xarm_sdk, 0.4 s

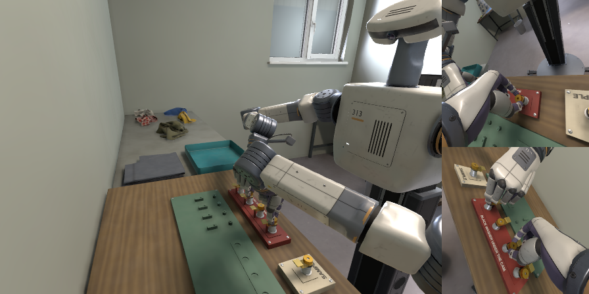R 430 -132 64, 1 0 -100, 80 60 1, 6, tips 14 31 124, 16 60 125, 7 44 66, -10 41 58, -21 39 53. L 430 8 66, 0 0 -100, 80 60 1, 6, tips 15 -31 124, 15 -61 125, 7 -44 67, -10 -40 59, -21 -40 54. Base. Camera 740 439 457, -32 -88 -35, -94 34 0
right.set_servo_cartesian([430.1, -132.5, 63.9, 179.7, 0.1, 126.6])
right.set_gripper_position(54)
right.move_thumb(14.1, 31.0, 123.8)
right.move_index(15.8, 60.1, 124.9)
right.move_middle(6.8, 44.1, 65.7)
right.move_ring(-9.7, 40.5, 58.1)
right.move_little(-21.2, 39.3, 53.1)
left.set_servo_cartesian([430.2, 7.9, 66.0, 179.7, 0.0, 126.7])
left.set_gripper_position(53)
left.move_thumb(15.4, -31.5, 123.9)
left.move_index(15.4, -60.9, 125.3)
left.move_middle(6.7, -44.0, 66.9)
left.move_ring(-9.7, -39.7, 59.1)
left.move_little(-21.2, -39.6, 53.7)
base.move(0.0, 0.0, 0.0)

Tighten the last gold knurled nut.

right.set_servo_cartesian([429.9, -132.0, 64.3, 179.8, 0.3, 126.7])
right.set_gripper_position(0)
right.move_thumb(16.4, 35.9, 122.3)
right.move_index(16.3, 55.1, 123.4)
right.move_middle(6.9, 45.1, 63.2)
right.move_ring(-9.8, 41.0, 57.0)
right.move_little(-21.3, 40.6, 51.5)
left.set_servo_cartesian([430.3, 7.7, 66.3, 179.8, 0.0, 127.0])
left.set_gripper_position(0)
left.move_thumb(15.4, -36.5, 122.4)
left.move_index(16.5, -55.3, 123.8)
left.move_middle(6.7, -44.0, 64.2)
left.move_ring(-9.7, -41.1, 56.8)
left.move_little(-21.3, -40.9, 51.4)
